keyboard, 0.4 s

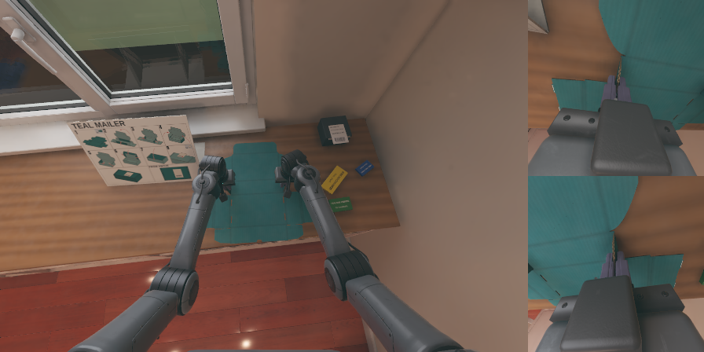R 84 861 303, -7 100 -1, 100 7 6, 6. L -152 860 289, 7 100 1, 100 -7 6, 7. Base. Head 0 69. Camera 1649, 0 93 36, 100 0 0

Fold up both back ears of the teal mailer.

R> a2 r1 s15 q3 z23 L> a1 s25 q2 z23
